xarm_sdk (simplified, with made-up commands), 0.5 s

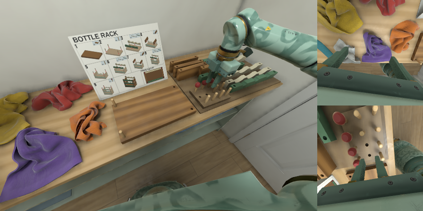R 505 -326 122, 0 1 -100, -98 -20 0, 26. L 449 458 270, 0 0 -100, 0 -100 0, 110. Base. Camera 183 -15 444, 59 -12 -80, -20 -98 0
right.set_servo_cartesian([504.8, -326.4, 122.3, -180.0, 0.4, -78.2])
right.set_gripper_position(205)
left.set_servo_cartesian([449.4, 457.6, 269.6, 180.0, 0.1, 0.0])
left.set_gripper_position(850)
base.move(0.0, 0.0, 0.0)

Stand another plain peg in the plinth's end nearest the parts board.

right.set_servo_cartesian([525.8, -388.1, 107.4, -179.8, 0.0, -78.3])
left.set_servo_cartesian([449.5, 457.6, 269.5, 180.0, 0.0, 0.0])
